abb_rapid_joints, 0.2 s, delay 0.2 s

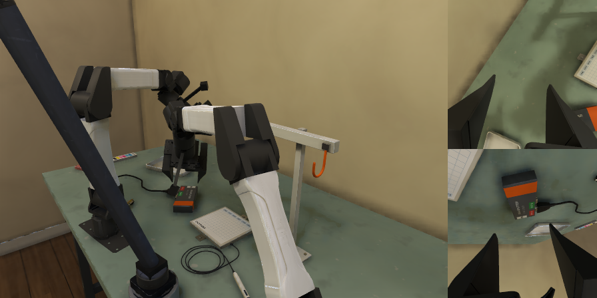R joints 69 35 64 44 104 24, 274 192 123, 44 45 -78, -67 74 6, 75. L joints -9 -2 97 53 53 98, 437 218 255, 51 -53 -68, -86 -24 -46, 75. Camera -274 -411 506, 73 60 -33, 64 -77 0
T_ROB_R: MoveAbsJ [69.2,35.0,64.1,44.2,104.3,23.8], vmax, fine, tool0;
T_ROB_R: g_MoveTo 74.7;
T_ROB_L: MoveAbsJ [-8.6,-2.3,97.0,53.3,53.1,97.5], vmax, fine, tool0;
T_ROB_L: g_MoveTo 74.9;

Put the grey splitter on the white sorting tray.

T_ROB_R: MoveAbsJ [69.2,19.9,67.5,49.4,100.4,20.8], vmax, fine, tool0;
T_ROB_L: MoveAbsJ [-3.5,-2.7,96.0,64.8,68.6,77.6], vmax, fine, tool0;
